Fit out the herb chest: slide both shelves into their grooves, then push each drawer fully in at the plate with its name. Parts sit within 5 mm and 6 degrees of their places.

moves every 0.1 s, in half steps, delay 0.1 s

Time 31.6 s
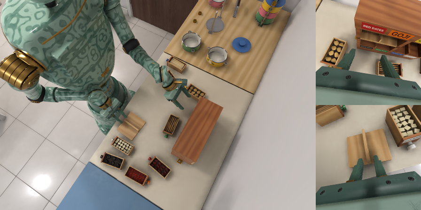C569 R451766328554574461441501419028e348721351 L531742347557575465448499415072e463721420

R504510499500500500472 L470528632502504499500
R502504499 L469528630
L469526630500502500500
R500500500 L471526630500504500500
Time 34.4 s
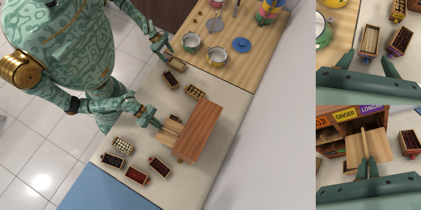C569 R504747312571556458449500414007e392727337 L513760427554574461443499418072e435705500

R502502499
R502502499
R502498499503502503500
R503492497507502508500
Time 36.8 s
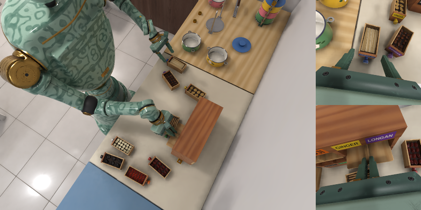C569 R519741303558574466449500414007e417718333 L513760427554574461443499418072e435705500

R534498481
R523498488
R513500494
R506500498502500499521
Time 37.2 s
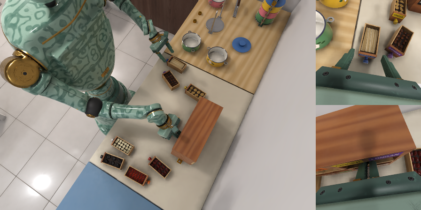C569 R528741298558574466449500414007e424713329 L513760427554574461443499418072e435705500

hold
hold
hold
hold
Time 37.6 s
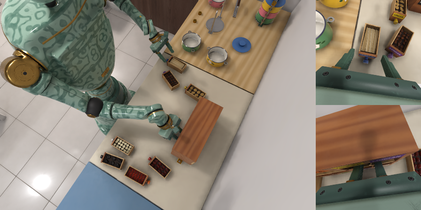C569 R528741298558574467449501414028e425712328 L513760427554575461443499418072e435705500

hold
hold
hold
R485494507 L500506500
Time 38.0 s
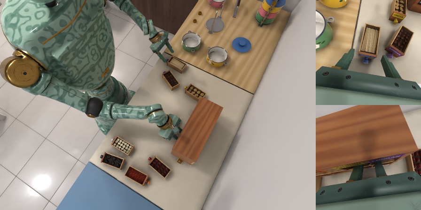C569 R528741298558574467449501414028e425712328 L513760427554574461443499418072e435705500

R467488515 L501512497501500502500
R434488524 L505522496
R405492525500500500540 L508530493
R382506513500500500540 L510532492502500499500
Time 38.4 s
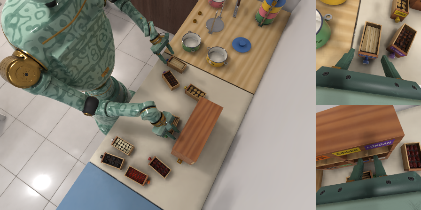C569 R518739301558574467449501414030e419717332 L514764427554575461443499418072e436706499

R372520502498500501527e387546514 L510530492
R368528495e376538507 L508524493
R368530495e372526506 L506514494500500500460
R367532493e367512504 L503506497500500500460
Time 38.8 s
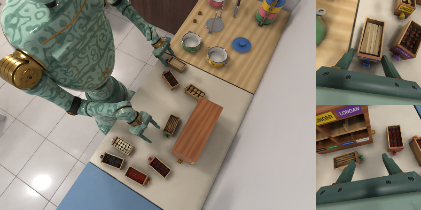C569 R491743302559574466450500414072e395727336 L516770425554575462443499418070e438709495

R367532493e361500501 L500502500500500500460
R368532495e358486498 L501502502500500500490
R368534495 L500498500501500502490
R370536494 L499480498501500502490
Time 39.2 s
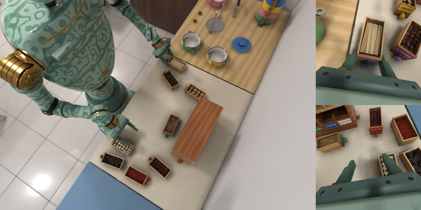C569 R462750301559574466450501414072e365727337 L516771425554575462443499418056e438710495

R379534496 L496458489
R406528497 L491436461499500498500
R439522499 L485426429
R472514497 L483444403497498497500
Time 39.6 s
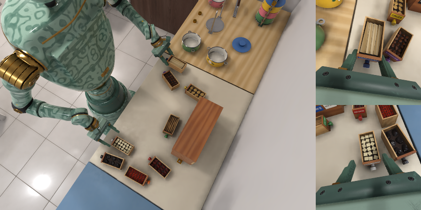C569 R440757300559574467450501413072e338717336 L515760419554575462443500418056e438710494

R491506499 L481470384497496497500
L478488375
L475494373497498497500e492546385
L475498373497498497500e492534387
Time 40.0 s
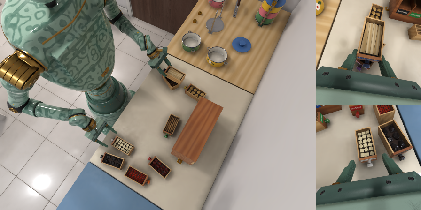C569 R437758300558574466450500414072e335715336 L511754394556574462444500417056e436723473

L476500375497498497500e490524387
L475502373497498497500e493514389
L476502375e502506396
L475502373497498499500e530500412
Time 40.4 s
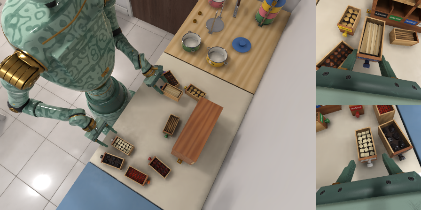C569 R438758300558574466450500414072e335715336 L506755366558572462446500416056e435728449

L475504373497498499500e562496425
L482504375497498497500e574488423
L490506379497498499500e574478417
L497506387497498499500e576468416
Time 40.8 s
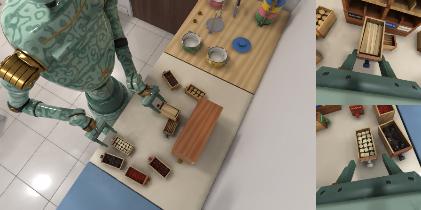C569 R438758300558574466450500414072e335715336 L502755339561570463448500415056e445727430

L504506404e572464424
L510504440498500501500e551472451
L508504474e529484480
L504504494e514494498
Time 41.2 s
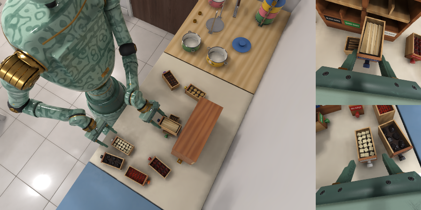C569 R438758300558574466450500414072e335715336 L503756321562569463449500414056e458720414

hold
hold
hold
hold
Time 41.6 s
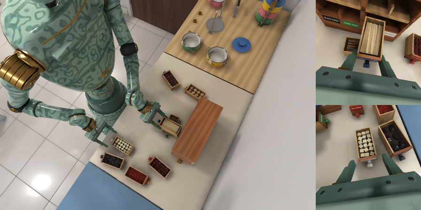C569 R438758300558574466450500414072e335715336 L503756321561570463448499414056e460719413

L501500502
L501502502
hold
hold
